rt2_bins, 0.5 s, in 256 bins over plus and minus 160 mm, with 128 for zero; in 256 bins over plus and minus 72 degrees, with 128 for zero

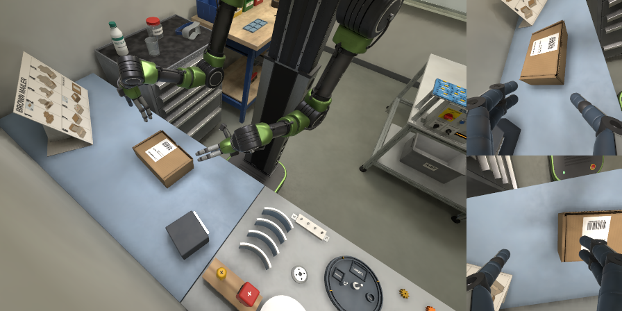R 493 -396 1040, 0 2 -100, 8 100 2, 106, tips 0 -62 146, 12 61 146, -12 61 147. L 469 -33 1012, 41 -66 -63, -83 3 -56, 80, tips 0 49 146, 12 -48 147, -12 -48 147. Base. Camera 828 300 1711, -49 -29 -82, -59 80 7

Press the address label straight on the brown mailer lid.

1 128 128 128 128 128 128 41 128 128 128 128 128 128 128 128 128 128 128 128 128 128 128 93 128 128 128 128 128 128 128 128 128 128 128 128
